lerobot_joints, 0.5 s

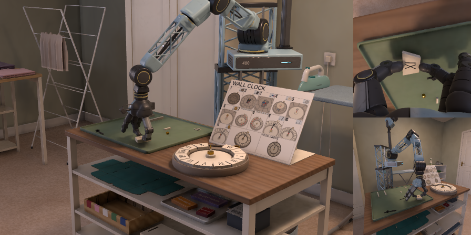R joints 32 64 -28 83 35 43 80, 543 -587 33, -4 -1 -100, -89 -46 4, 36, tips 0 -33 158, 30 116 164, 0 26 160, -30 113 166. Torso joints 621. Base. Camera 2711 -592 708, -96 7 -26, 7 100 0
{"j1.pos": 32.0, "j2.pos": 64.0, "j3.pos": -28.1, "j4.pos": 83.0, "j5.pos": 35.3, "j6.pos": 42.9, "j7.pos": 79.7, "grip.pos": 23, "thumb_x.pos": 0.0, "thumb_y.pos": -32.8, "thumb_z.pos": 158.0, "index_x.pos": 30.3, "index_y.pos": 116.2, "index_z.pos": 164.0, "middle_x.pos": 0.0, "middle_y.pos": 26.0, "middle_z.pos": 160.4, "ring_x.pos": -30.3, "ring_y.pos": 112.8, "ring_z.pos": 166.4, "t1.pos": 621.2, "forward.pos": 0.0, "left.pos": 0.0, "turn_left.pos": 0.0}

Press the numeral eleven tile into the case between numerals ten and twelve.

{"j1.pos": 28.4, "j2.pos": 55.2, "j3.pos": -22.8, "j4.pos": 93.7, "j5.pos": 27.7, "j6.pos": 36.9, "j7.pos": 59.9, "grip.pos": 14, "thumb_x.pos": 0.0, "thumb_y.pos": -29.3, "thumb_z.pos": 157.0, "index_x.pos": 30.3, "index_y.pos": 113.6, "index_z.pos": 166.0, "middle_x.pos": 0.0, "middle_y.pos": 21.1, "middle_z.pos": 158.7, "ring_x.pos": -30.3, "ring_y.pos": 105.9, "ring_z.pos": 170.6, "t1.pos": 621.2, "forward.pos": 0.0, "left.pos": -0.1, "turn_left.pos": 0.0}
